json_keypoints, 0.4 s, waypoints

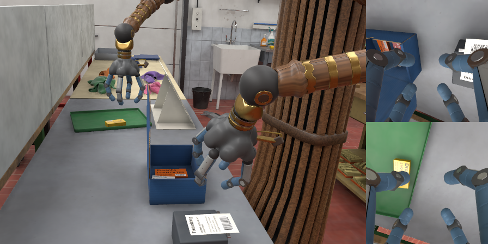R 566 -389 158, 0 0 -100, 52 85 0, 85, tips 0 -52 179, 52 0 179, 0 52 179, -52 0 179. L 544 377 167, 3 -45 -89, -43 80 -42, 64, tips 0 42 179, 42 0 179, 0 -42 178, -42 0 179. Base. Camera 952 1028 558, -41 -85 -33, -91 42 6
{"right": {"points": [566.1, -389.4, 277.6, 538.5, -434.1, 157.6, 593.4, -344.5, 157.6], "thumb": [0.0, -52.4, 179.3], "index": [52.3, -0.1, 179.1], "middle": [0.0, 52.2, 178.8], "ring": [-52.1, 0.3, 179.1]}, "left": {"points": [540.6, 430.6, 274.0, 526.1, 410.0, 149.4, 562.1, 343.0, 184.5], "thumb": [0.0, 41.5, 178.9], "index": [41.8, 0.3, 178.6], "middle": [0.1, -41.8, 178.5], "ring": [-41.8, -0.4, 178.6]}, "base": [0.0, 0.0, 0.000]}

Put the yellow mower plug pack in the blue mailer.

{"right": {"points": [576.2, -465.5, 281.0, 543.0, -505.9, 160.8, 610.2, -424.3, 161.3], "thumb": [0.0, -52.9, 179.3], "index": [52.8, -0.1, 179.1], "middle": [0.0, 53.8, 178.8], "ring": [-53.7, 0.3, 179.1]}, "left": {"points": [540.8, 431.3, 273.6, 526.1, 410.8, 149.0, 562.2, 343.7, 184.1], "thumb": [0.0, 42.2, 178.9], "index": [42.2, 0.3, 178.7], "middle": [0.1, -42.2, 178.6], "ring": [-42.2, -0.4, 178.7]}, "base": [0.1, 0.0, 0.000]}
